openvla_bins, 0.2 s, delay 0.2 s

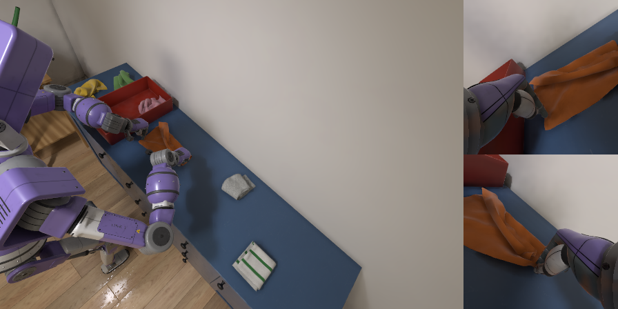R -246 40 1092, -14 51 85, 56 -66 49, 0, tips 15 38 126, 17 51 125, 6 45 63, -10 42 56. L -437 -89 1134, -15 51 85, -56 66 -49, 0, tips 8 -54 120, 20 -35 119, 6 -48 67, -10 -42 56. Base. Camera 1000, 16 -53 -83

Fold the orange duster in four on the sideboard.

129 127 126 128 128 128 0 128 128 128 128 128 128 128 128 128 128 128 128 129 127 126 128 128 128 0 126 142 135 126 113 136 128 130 131 128 129 133 128 128 128
